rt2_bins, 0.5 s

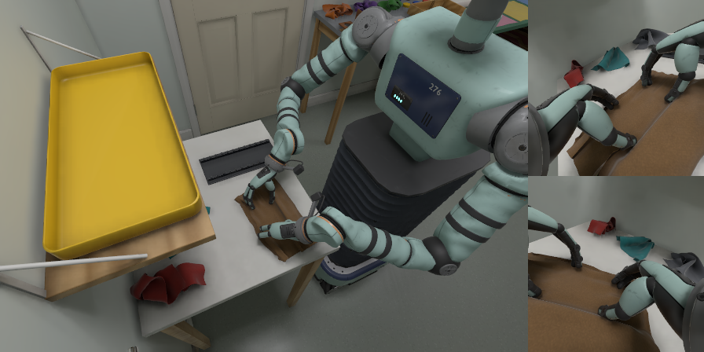R 494 -34 15, 8 43 -90, 99 -14 3, 44, tips 13 11 104, 18 68 105, 3 68 105. L 492 58 16, -7 -44 -90, -98 20 -2, 61, tips 13 -3 104, 18 -75 105, 3 -78 106. Base. Camera 673 336 709, -26 -53 -80, -91 40 3

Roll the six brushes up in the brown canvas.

0 126 128 128 128 125 128 96 128 126 128 128 130 128 128 129 128 128 128 128 128 126 128 49 128 130 128 128 126 128 129 128 128 128 128 128
